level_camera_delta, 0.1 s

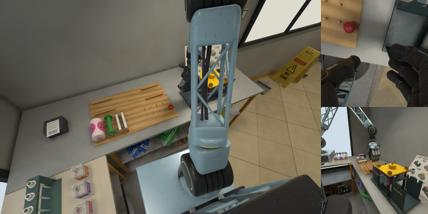R 187 671 666, 1 100 -1, 84 0 55, 55, tips 0 -40 176, 30 38 178, 0 38 178, -30 38 178. Base. Head -19 53. Camera 888, 0 80 60, 100 0 0

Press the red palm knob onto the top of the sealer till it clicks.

R459514492500473501500t500500500i500500500m500500500r500500500 B500500500
